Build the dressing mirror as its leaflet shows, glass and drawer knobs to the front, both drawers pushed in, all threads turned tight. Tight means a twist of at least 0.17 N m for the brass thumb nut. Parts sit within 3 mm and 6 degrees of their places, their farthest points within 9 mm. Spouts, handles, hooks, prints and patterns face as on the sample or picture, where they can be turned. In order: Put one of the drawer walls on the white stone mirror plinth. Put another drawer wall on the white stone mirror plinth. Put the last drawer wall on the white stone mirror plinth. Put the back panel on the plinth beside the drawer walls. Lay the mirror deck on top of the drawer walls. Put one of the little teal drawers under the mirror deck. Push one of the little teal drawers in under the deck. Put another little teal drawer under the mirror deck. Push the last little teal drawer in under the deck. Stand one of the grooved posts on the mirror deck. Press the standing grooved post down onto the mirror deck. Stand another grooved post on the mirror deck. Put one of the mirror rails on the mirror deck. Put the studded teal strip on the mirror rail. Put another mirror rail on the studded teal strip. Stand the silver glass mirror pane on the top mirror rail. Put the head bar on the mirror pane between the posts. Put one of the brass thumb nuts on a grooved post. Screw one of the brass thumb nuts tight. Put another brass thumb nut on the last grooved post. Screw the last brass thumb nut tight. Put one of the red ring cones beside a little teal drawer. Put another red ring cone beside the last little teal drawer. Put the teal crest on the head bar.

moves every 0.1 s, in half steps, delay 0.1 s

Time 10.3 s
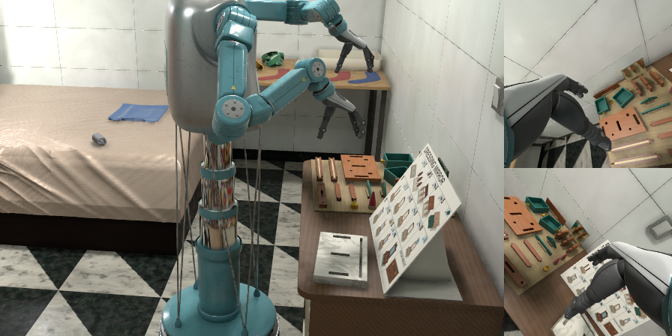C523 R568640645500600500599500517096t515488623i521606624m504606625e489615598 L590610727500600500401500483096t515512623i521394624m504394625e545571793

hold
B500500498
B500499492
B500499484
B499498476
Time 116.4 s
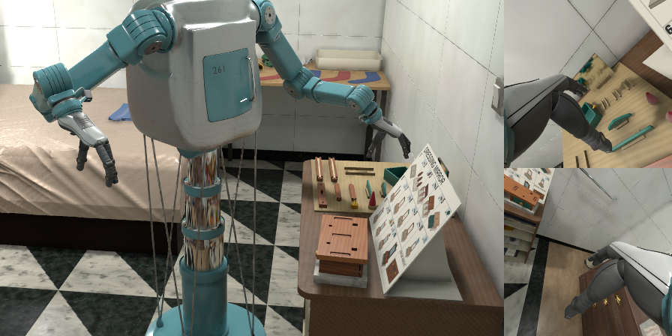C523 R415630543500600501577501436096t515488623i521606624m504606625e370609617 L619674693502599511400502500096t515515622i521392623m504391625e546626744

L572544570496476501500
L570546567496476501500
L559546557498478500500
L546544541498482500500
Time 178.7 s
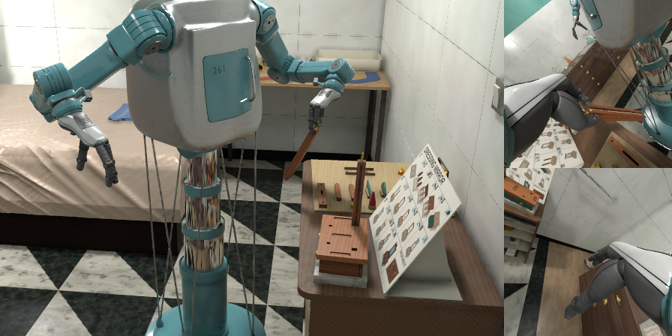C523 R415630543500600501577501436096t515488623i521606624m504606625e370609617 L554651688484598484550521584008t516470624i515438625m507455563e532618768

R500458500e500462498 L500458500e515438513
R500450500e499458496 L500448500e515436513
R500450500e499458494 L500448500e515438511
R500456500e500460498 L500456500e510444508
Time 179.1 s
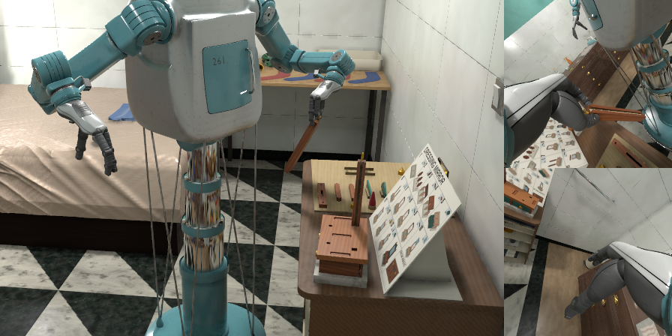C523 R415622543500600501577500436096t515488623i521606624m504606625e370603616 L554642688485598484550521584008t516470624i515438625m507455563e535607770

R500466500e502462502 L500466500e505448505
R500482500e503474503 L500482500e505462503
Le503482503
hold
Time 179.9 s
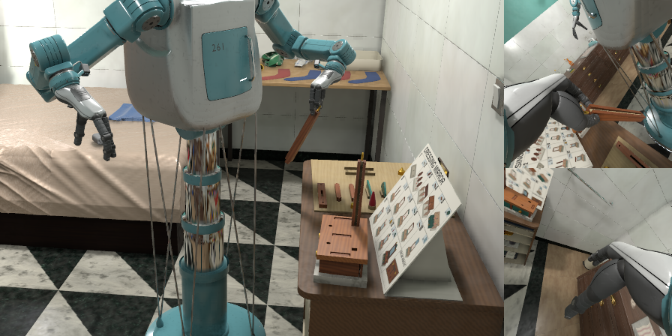C523 R415615543500600501577501436096t515488623i521606624m504606625e370595616 L554635688484598484550521584008t516470624i515438625m507455563e537596772

B509498486
B517495474
B525493462
B533490452
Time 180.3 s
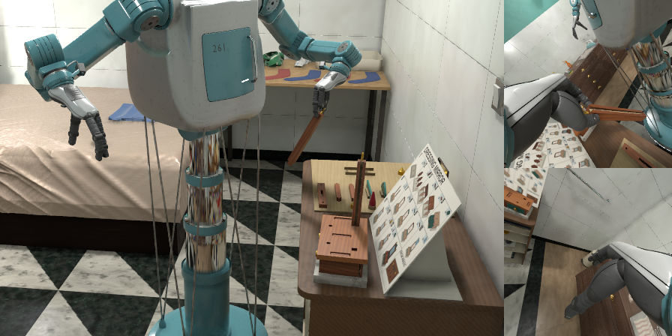C523 R409615542500600501572500431096t515488623i521606624m504606625e370595617 L558635676484598485556521580008t516470624i515438625m507455563e547596761

B539488442
Lt501490497i502512496 B543486435
B546485429
B548484426
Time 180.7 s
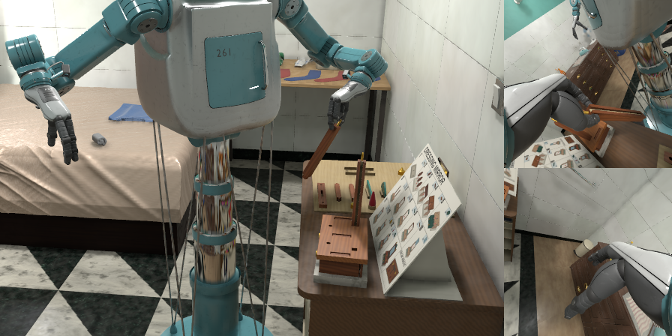C523 R396615538500600501560500420096t515488623i521606624m504606625e370595619 L566635646481598488568521570008t516470624i515438625m507455563e565596737

B549483424
B549483425
B547484427
R498500500 B544486432
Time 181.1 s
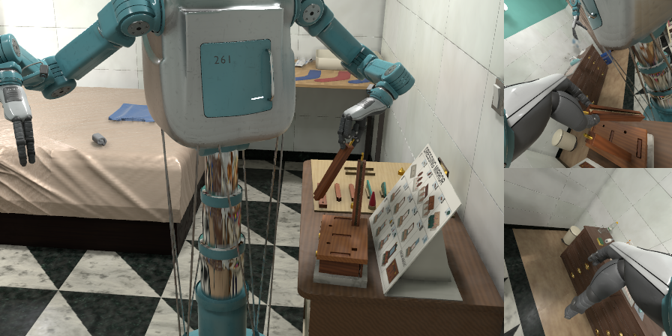C523 R377615537500600501540500408096t515488623i521606624m504606625e370595622 L567635603479598493582521553008t516470624i515438625m507455563e587596692

B540487439
B534489447
B528491457
B521494468
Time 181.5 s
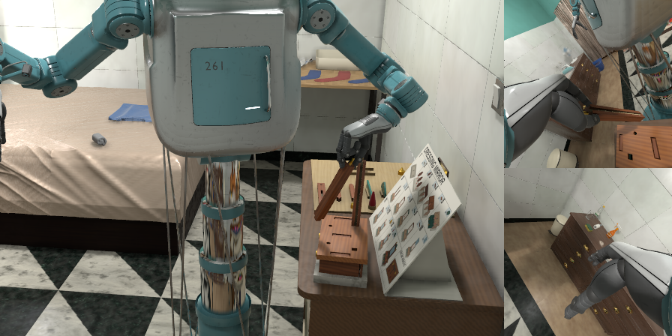C523 R361615540501600501522501402096t515488623i521606624m504606625e371595625 L560635568478598498591521536008t516470624i515438625m507455563e598596646

B513497480
hold
hold
hold
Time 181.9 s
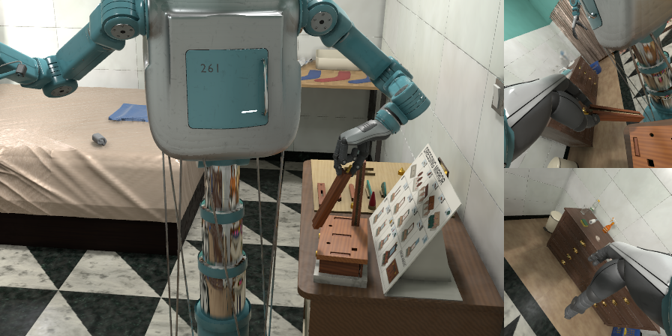C523 R359615541501600501518501402096t515488623i521606624m504606625e371595626 L558635563478598498592521533008t516470624i515438625m507455563e599596638

hold
hold
hold
hold
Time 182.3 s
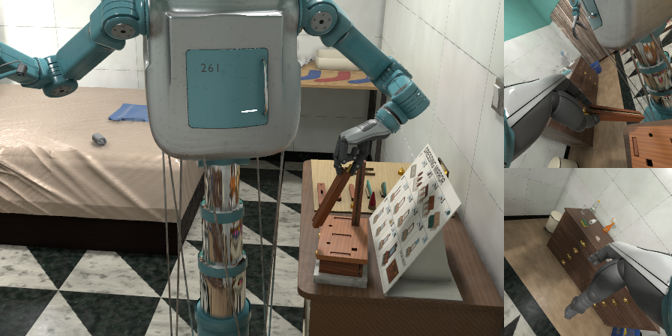C523 R359615541501600501518501402096t515488623i521606624m504606625e371595626 L558635563478598498592521533008t516470624i515438625m507455563e599596639

hold
L500498500
hold
L500498500
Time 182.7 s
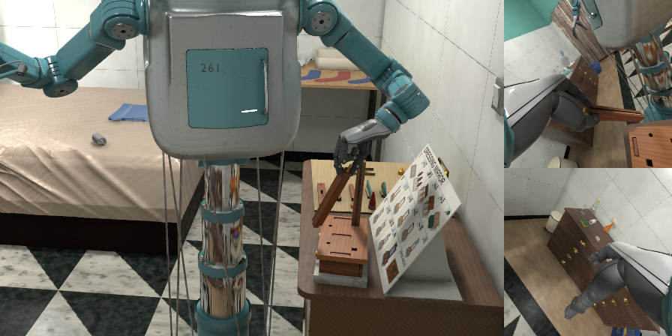C523 R359615541501600501518501402096t515488623i521606624m504606625e371595626 L558635563478598498592521533008t516470624i515438625m507455563e599596638

hold
hold
hold
L502496500500506500500
L506492499498514500500
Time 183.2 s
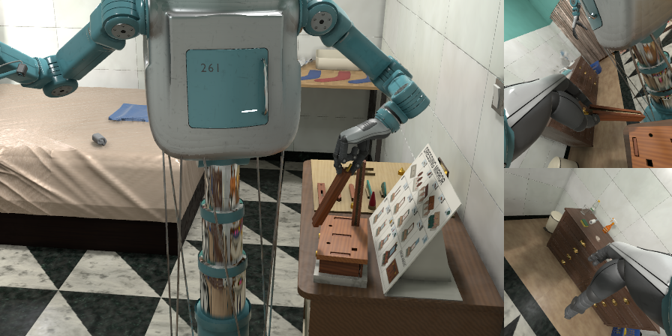C523 R359615541501600501518501402096t515488623i521606624m504606625e371595626 L558635563478598498592521533008t516470624i515438625m507455563e599596638

L517492494497522503500
L527494492497530503500
L531500491497534503500t500488497i502511497
L533506491497534503500
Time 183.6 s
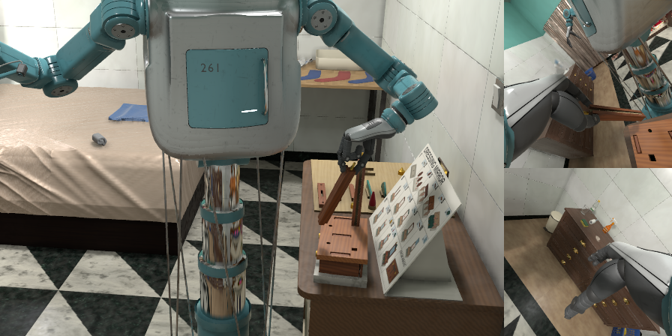C523 R359615541501600501518501402096t515488623i521606624m504606625e371595626 L562634562477597499596523518008t516470624i515438625m507455563e602595633

L531512491497534503500
L527516492496534501500
L517518494498526500500
L509520496500518500500
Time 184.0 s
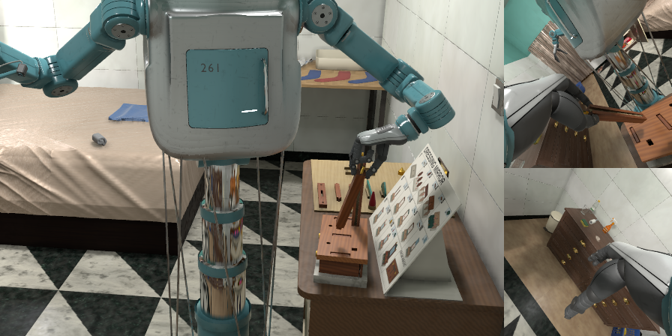C523 R359615541501600501518501402096t515488623i521606624m504606625e371595626 L568636560475597502597525493008t514470624i516438625m507455563e603595623

L504522499500510500500
L500522502
L500514500
L500506500
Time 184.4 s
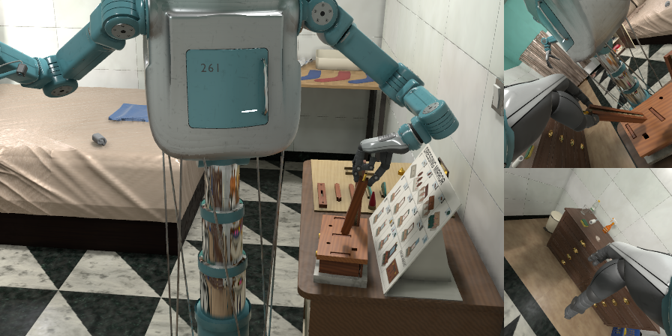C523 R359615541501600501518501402096t515488623i521606624m504606625e371595626 L569640560475597504595525484008t514470624i516438625m507455563e602597620

Lt502489497
hold
hold
L512504499497494503500
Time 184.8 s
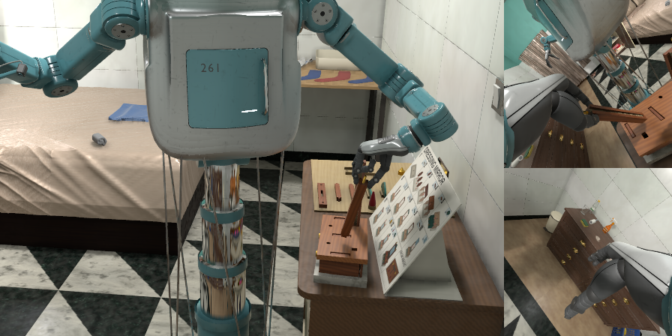C523 R359615541501600501518501402096t515488623i521606624m504606625e371595626 L569641560475597504595525484008t515470624i516438625m507455563e602597620

L526508496493490506500
L536512496490486508500
L540514495488486509500
L533512493489490506500
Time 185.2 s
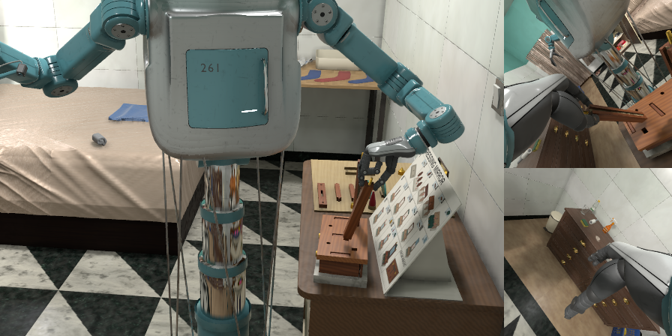C523 R359615541501600501518501402096t515488623i521606624m504606625e371595626 L574643559472596498595528489008t515470624i516438625m507455563e602597622

L522508489495494503500
L514504487
L511502485
L509502484
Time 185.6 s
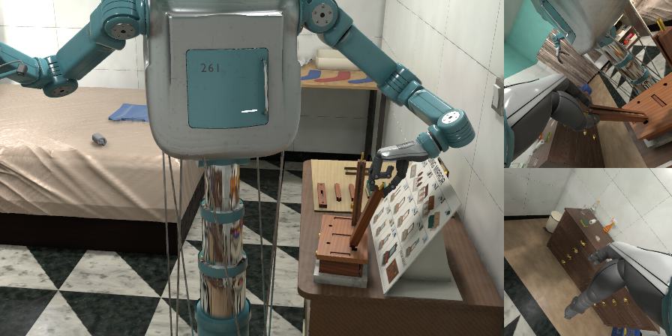C523 R359615541501600501518501402096t515488623i521606624m504606625e371595626 L579645557468595492595531493008t515470624i516438625m507455563e601598622

L507504486
L505504493
L498504502502500498500
L485500517502502491500
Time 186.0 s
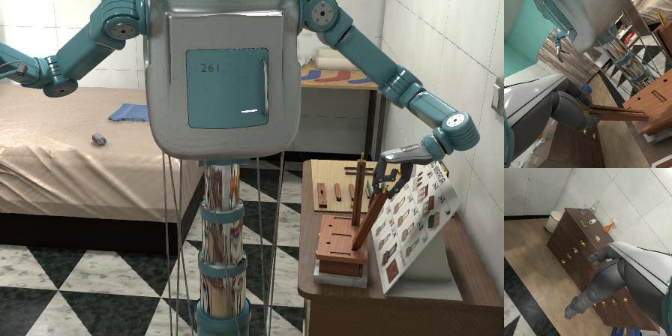C523 R359615541501600501518501402096t515488623i521606624m504606625e371595626 L581645554469595492595531493008t515470624i516438625m507455563e601598619

L476494530503506485500t502489497
L472492539504506483500
L470496541506506482500
L468498542506506482500
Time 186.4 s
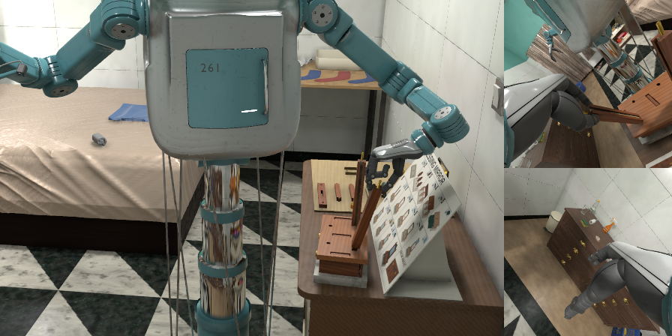C523 R359615541501600501518501402096t515488623i521606624m504606625e371595626 L576644561479598495597521490008t515470624i516438625m507455563e603595626

L470502541506504482500
L475504536505504485500
L481504527504502489500
L491504514
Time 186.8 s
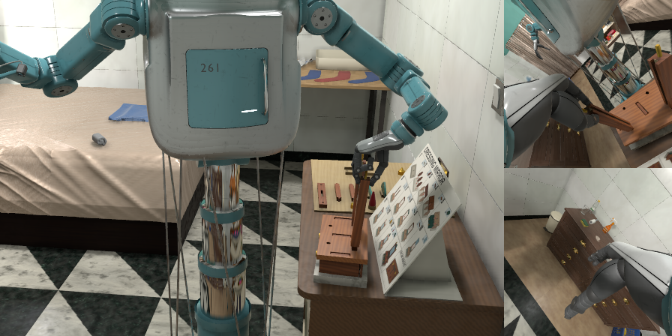C523 R359615541501600501518501402096t515488623i521606624m504606625e371595626 L571643567490599499599510487008t515469624i516438625m507455563e604592631

hold
L500506502502500500500
hold
hold
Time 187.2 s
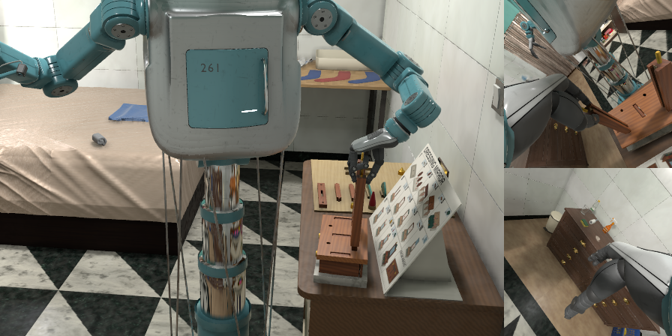C523 R359615541501600501518501402096t515488623i521606624m504606625e371595626 L570643569492600499599508487008t515470624i516438625m507455563e604591632

Lt504480493i503521492m500500501
L502508502t505468486i506532484
L500510502502502500500t506464483i508535481
L501514504t506464483i508536481
